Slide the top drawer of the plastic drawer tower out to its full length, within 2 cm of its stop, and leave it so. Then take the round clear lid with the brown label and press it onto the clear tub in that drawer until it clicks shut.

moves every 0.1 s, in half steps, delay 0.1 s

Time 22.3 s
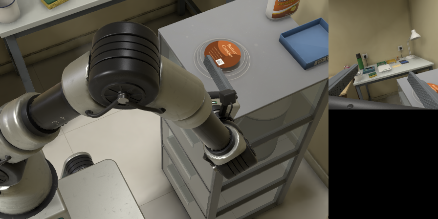C554 R507704433466507594589534529128e485625360

hold
R500506500
R500520500e500520500
R500538500e500538500
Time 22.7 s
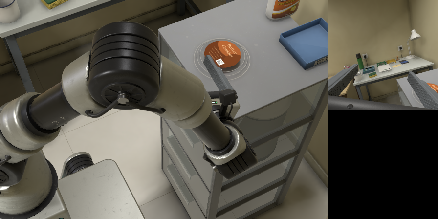C554 R507704433466507594589534529128e485625360

R500548500e498550499
R500542500e498544499
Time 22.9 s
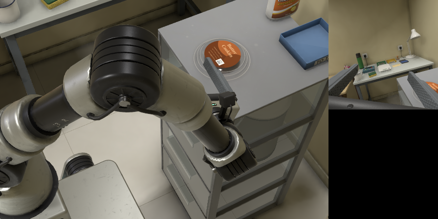C554 R507707433466507594589534529128e485628360

R500528500e498530499
hold
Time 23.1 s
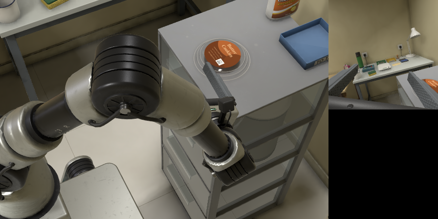C554 R507711433466507594589534529128e485632359

hold
hold
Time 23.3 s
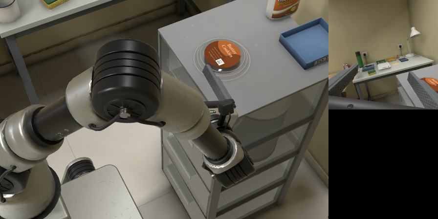C554 R507713433466507594589534529128e485634359

R497504516493502496497
R494506538487504489491
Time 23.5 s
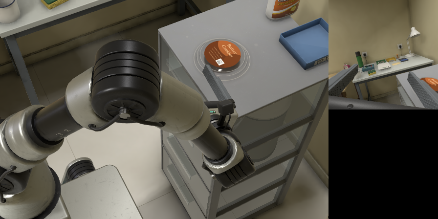C554 R507713433466507594589534529128e485634359

R489510566476508482500
R485512585470510477493
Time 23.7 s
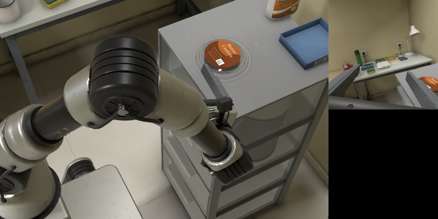C554 R507713435467510594590533528119e483632361

R478516594464512474500
R473518594461512472493
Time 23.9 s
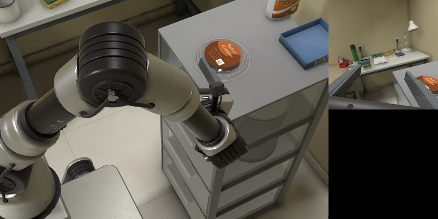C554 R506714442471520594593530523112e478628365

R465522587459514470500
R459526579459512472493
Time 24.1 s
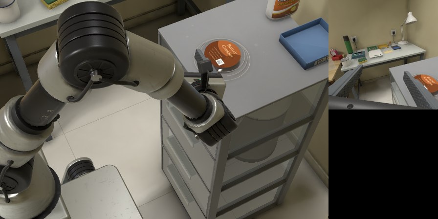C554 R504716450476532592596524517105e471622369

R452534569461512472500
R447542560460510474493
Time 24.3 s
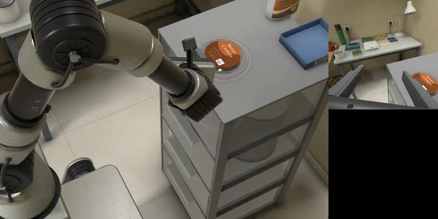C554 R501718457483544588598518510098e462618373

R441550550458510474500
R436556542457508476492
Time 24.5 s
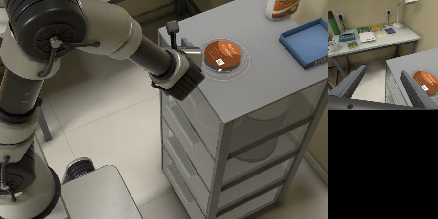C554 R496721463489555583599511506091e455615376

R437564532457508476500
R438570524458506474494
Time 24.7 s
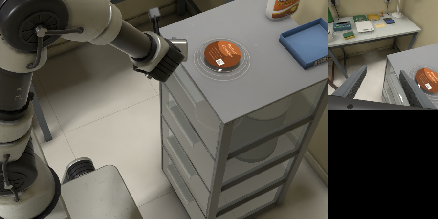C554 R491726467495566575600505502083e449613378

R444572516459506472500
R448572510460504468493
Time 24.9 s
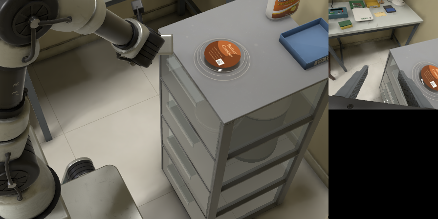C554 R486732469501574567600498500077e445612380

R457570509465504465500
R464568507468504464493e495514559
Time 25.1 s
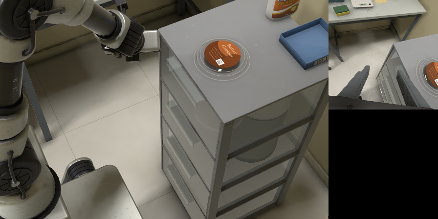C554 R481738470509581557599489500070e444612383

R473566504471504461500e505520569
R480562504472504457493e508526578
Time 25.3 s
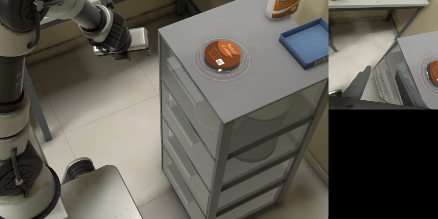C554 R478743471518585549598479500063e444613387

R487556506477504455500
R496548507481504454500
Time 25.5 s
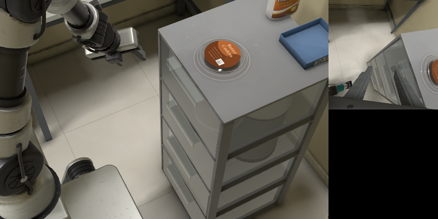C554 R476749471528586542595468502056e444615393

R504540506486504453500
R511534504488504452500
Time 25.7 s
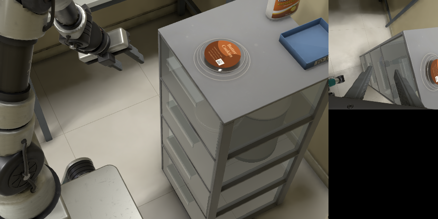C554 R475753472540584536590456503056e445618401

R516530501491504451500
R520526498493504451500
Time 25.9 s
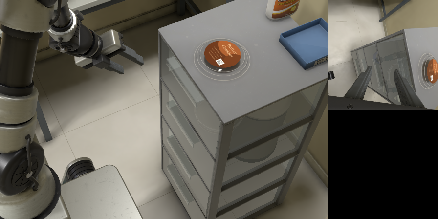C554 R476757472552579533583444504056e446622409

R525520494497504451500
R529516488497506451500
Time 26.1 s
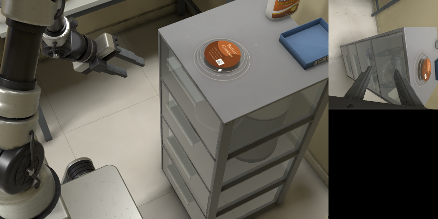C554 R477759472563572530574433505056e446628417

R532512481497506451500
R533508477497506451500
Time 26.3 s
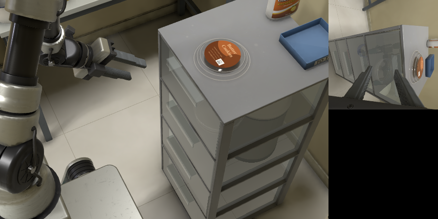C554 R480761471573563529564424504056e444634425

R532502473499504451500
R531498470499502451500
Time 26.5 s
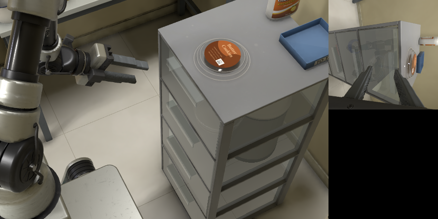C554 R482761470581552527553415504056e442640432

R531498468499502451500
R535500471498500455496
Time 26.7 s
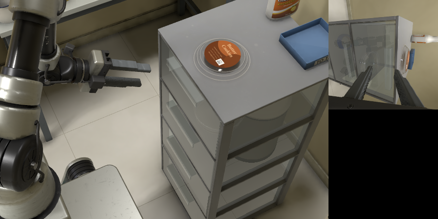C554 R485762467588540526541409504056e440647439

R551514485499500464500
R568528497500500475496
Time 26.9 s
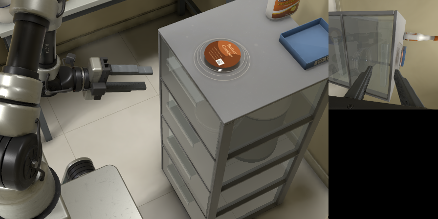C554 R488761465593528525528404504054e438655444

R575536508
R568536512
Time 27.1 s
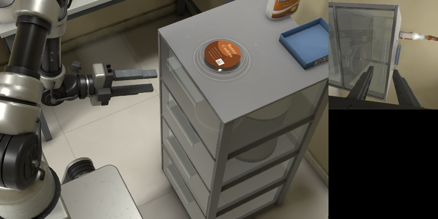C554 R493763464595520525519402504050e438662447

R543526510
R522514505
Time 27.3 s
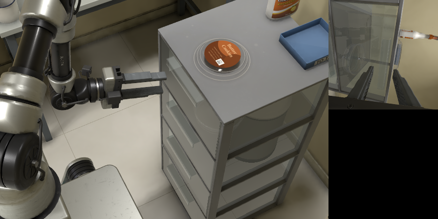C554 R499766465595517525517402504050e441667449

hold
hold
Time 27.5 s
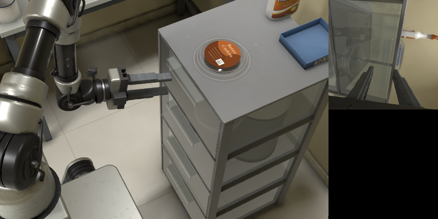C554 R502768466595517525517402504050e442668449

hold
R506500502
R514500502
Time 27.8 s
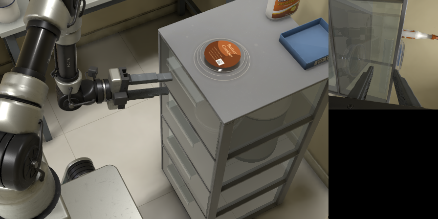C554 R502768466595518525517402504050e442668449

R527500507
R535502507
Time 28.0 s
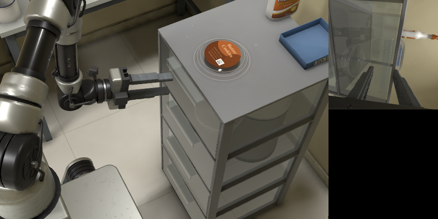C554 R503768466595518525517402504050e442668449

R539502509
R539502509
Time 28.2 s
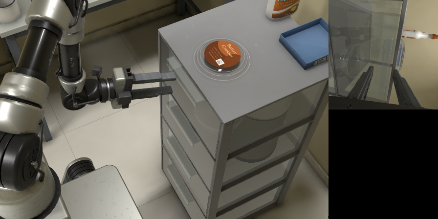C554 R505768466595518525517402504050e444668448

R535502507
R527502507498500499500
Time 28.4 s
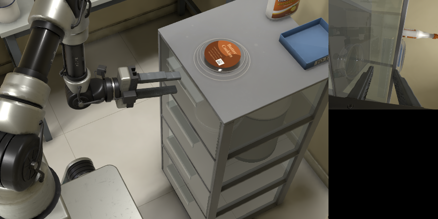C554 R509768467595518525517402504050e445668448

R516502503
R508500502
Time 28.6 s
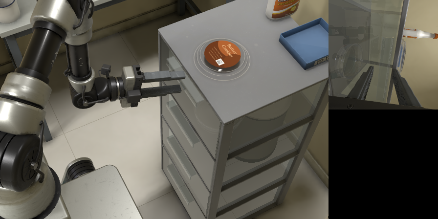C554 R511769468595518525517402504050e447668448

hold
R500500500500500500460
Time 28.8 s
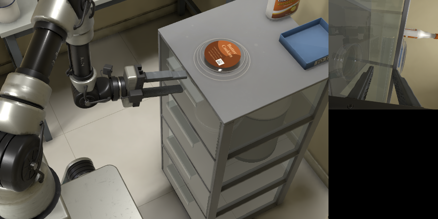C554 R512769468595518525517402505050e447668448

R500500500500500500460
R500500500500500500464
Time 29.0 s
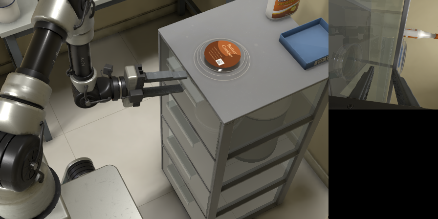C554 R512769468595518525517402505036e447668447

hold
R496502499
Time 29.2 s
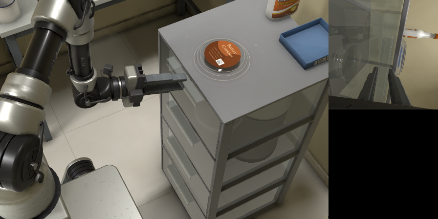C554 R513768468595517525516401505026e447668448

R482502492
R462502481
R431502465
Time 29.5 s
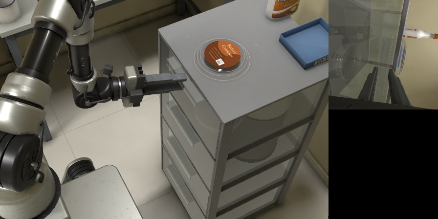C554 R512768468595517525516401505026e447668448

R406502452
R392502446
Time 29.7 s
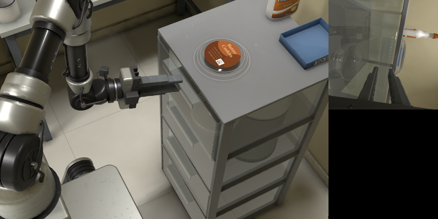C554 R508768466595517525516401505026e445669448

R390502445
R388502444
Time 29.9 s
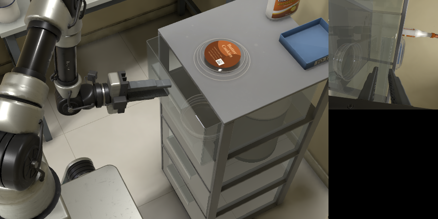C554 R499768461595516525516401505026e441669450

R388502444
R388502444
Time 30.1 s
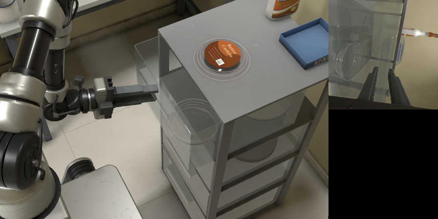C554 R490768457595516525516401505026e437671451

R388502444e408514512
R390502445e396512508
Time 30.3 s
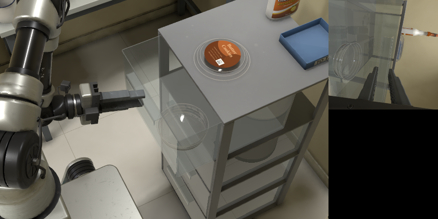C554 R481768452596516525516401504026e432673452

R388502444e382510501
R388502444e382506495
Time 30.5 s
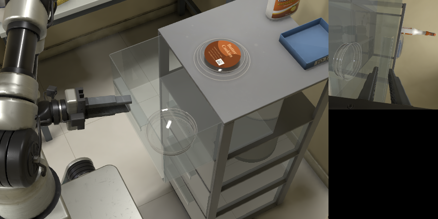C554 R472768447596516524516401504026e423674453

R390502445
R397500449e404510485
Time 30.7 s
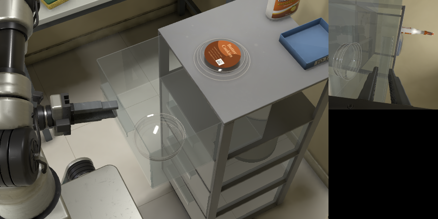C554 R463768443596516524515401504026e413675453

R409500456e408500480
R431500467e423496479
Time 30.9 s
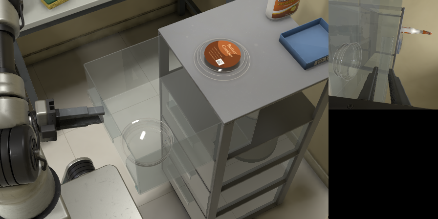C554 R454768438596516524515401504026e405677452

R452500478
R471500486
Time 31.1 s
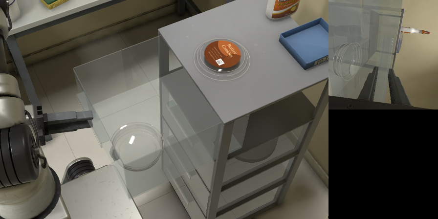C554 R448768435596516524515401504026e397677451

R482500492
R487500496
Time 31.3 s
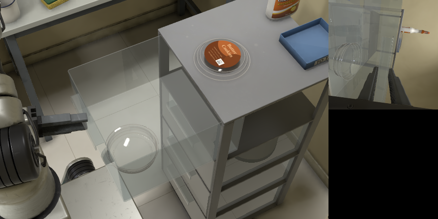C554 R445768434596516524515401504026e394677450

hold
hold
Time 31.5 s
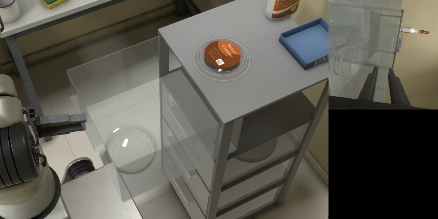C554 R445768434596516524515401504026e394678450

hold
R490500497501498504524
hold
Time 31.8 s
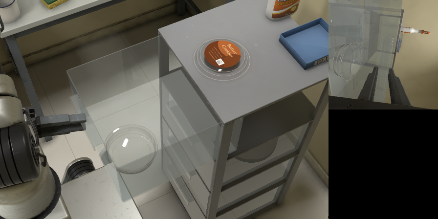C554 R445768434596516524515401504026e394678450

R496500499
hold
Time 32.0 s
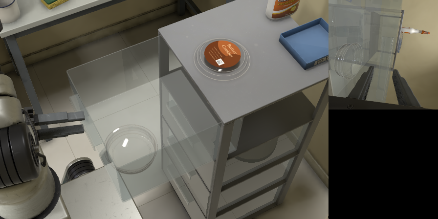C554 R443768433595517525517401504050e393677449

R494500498
R482496496
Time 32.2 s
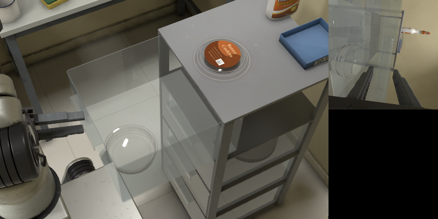C554 R443768433595518525517402504050e394677449

R469482498
R461462502500500500503
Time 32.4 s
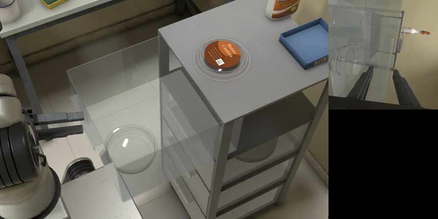C554 R442768433595518525517402504050e393677449

R467436512500500500508e487428470
R480412523e493394456
